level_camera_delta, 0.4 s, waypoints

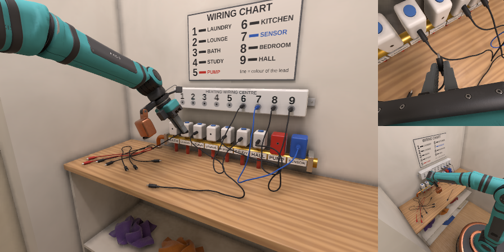R -30 212 781, 54 84 7, 56 -30 -77, 12. Camera 366, -1 25 97, 100 2 0

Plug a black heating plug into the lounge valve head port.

R587522505485455484488
